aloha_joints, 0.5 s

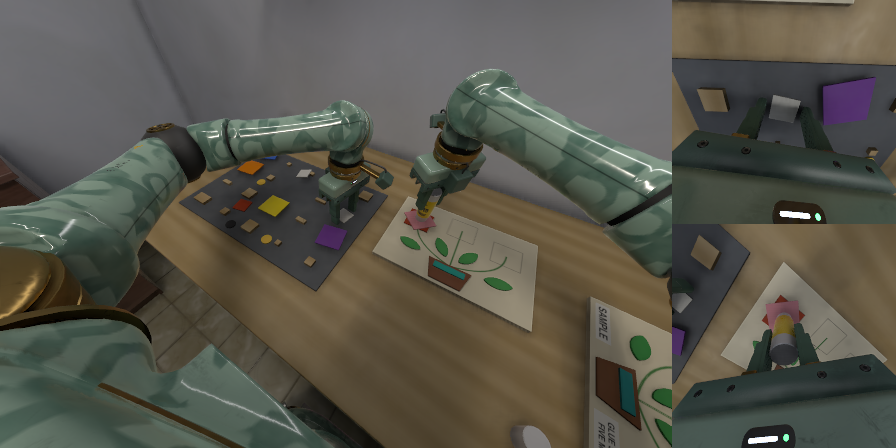R joints 104 -3 -81 61 114 -110 48, 613 59 81, 14 6 -99, 76 -64 7, 29. L joints 91 45 -76 102 119 -117 -9, 541 225 19, 1 0 -100, -97 23 -1, 48. Torso joints 184. Base. Head 32 49. Camera 205 41 413, 56 35 -75, 52 -85 0
[1.586, 0.790, -1.324, 1.783, 2.079, -2.041, -0.156, 0.44, 1.816, -0.052, -1.414, 1.061, 1.981, -1.916, 0.838, 0.26, 0.184, 0.000, 0.000, 0.000, 0.551, 0.850]

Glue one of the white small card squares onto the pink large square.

[1.581, 0.795, -1.318, 1.787, 2.074, -2.033, -0.161, 0.29, 1.814, -0.054, -1.415, 1.056, 1.984, -1.917, 0.836, 0.17, 0.184, 0.000, 0.000, 0.000, 0.550, 0.850]
